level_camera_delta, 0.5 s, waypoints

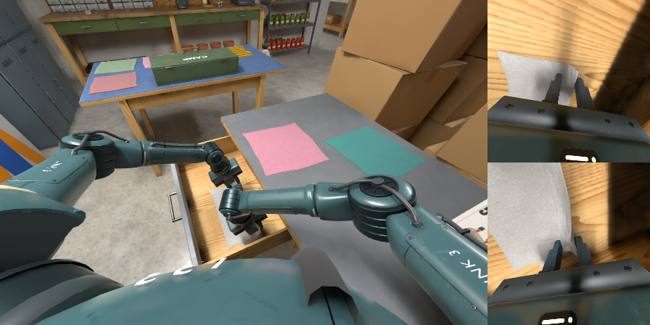R 39 601 281, 32 94 14, 87 -35 36, 27. L -37 600 457, 31 94 12, 87 -33 37, 27. Base. Head 18 46. Camera 1281, 0 72 70, 100 0 0

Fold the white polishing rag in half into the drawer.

R500481500 L500481499500500500500 B500500500 E499500
